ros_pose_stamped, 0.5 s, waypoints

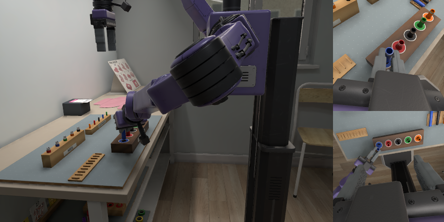R 487 51 1177, 0 0 -100, 0 -100 0, 94. L 422 123 900, 46 -67 -58, -82 -57 0, 14. Base. Camera 158 915 1183, 13 -96 -26, -99 -13 -3
right_pose: {position: {x: 0.4865, y: 0.0508, z: 1.1771}, orientation: {x: 1.000, y: 0.000, z: 0.000, w: 0.000}}
right_gripper: {position: 0.0940}
left_pose: {position: {x: 0.4220, y: 0.1230, z: 0.8997}, orientation: {x: 0.785, y: -0.415, z: 0.409, w: 0.213}}
left_gripper: {position: 0.0138}
base: {forward: 0.0000, left: 0.0000, turn_left: 0.000}

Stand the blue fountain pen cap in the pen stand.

right_pose: {position: {x: 0.4864, y: 0.0508, z: 1.1771}, orientation: {x: 1.000, y: 0.000, z: 0.000, w: 0.000}}
left_pose: {position: {x: 0.4233, y: 0.1241, z: 0.8914}, orientation: {x: 0.785, y: -0.414, z: 0.408, w: 0.213}}
left_gripper: {position: 0.0000}
